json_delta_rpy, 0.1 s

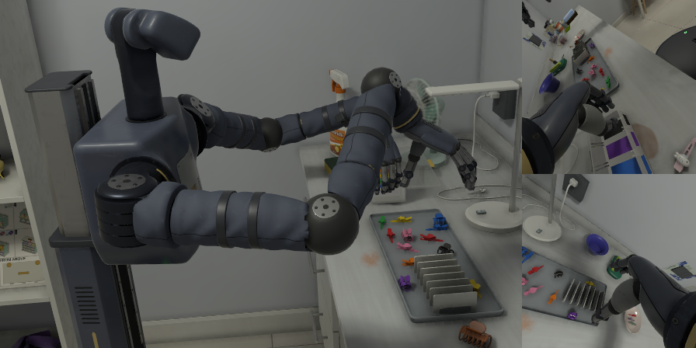R 602 3 238, 0 0 -100, 100 0 0, 96, tips 15 -12 123, 21 106 124, 4 106 125, -13 107 122, -28 104 102. L 518 388 51, 0 0 -100, -8 100 0, 18, tips 15 -30 124, 21 -63 126, 4 -63 125, -12 -64 122, -28 -66 109. Base. Camera 416 -1128 753, -12 91 -39, 99 10 -8

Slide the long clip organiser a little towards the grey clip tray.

{"left": {"position": {"x": -0.3, "y": 0.0, "z": -0.4}}}
